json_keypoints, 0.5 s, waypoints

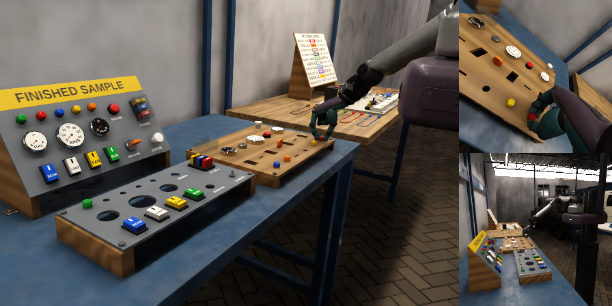R 439 -392 18, 0 0 -100, 100 0 0, 10, tips 16 34 124, 24 59 126, 6 58 126, -10 40 62, -21 39 56. Base. Camera 58 682 335, 53 -78 -33, -82 -57 4
{"arm": {"points": [438.7, -392.2, 138.0, 423.5, -392.0, 18.0, 453.6, -392.0, 17.9], "thumb": [15.6, 33.8, 124.4], "index": [23.5, 59.4, 125.5], "middle": [6.3, 58.2, 125.9], "ring": [-9.8, 39.9, 62.0], "little": [-20.8, 39.4, 56.0]}, "base": [0.0, 0.0, 0.000]}

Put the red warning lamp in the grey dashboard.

{"arm": {"points": [439.2, -388.2, 176.2, 429.0, -387.9, 56.2, 449.0, -387.9, 56.2], "thumb": [15.4, 41.4, 122.5], "index": [22.9, 56.2, 124.6], "middle": [6.1, 53.3, 123.8], "ring": [-9.7, 40.3, 58.3], "little": [-21.1, 40.2, 52.4]}, "base": [0.1, 0.0, 0.000]}
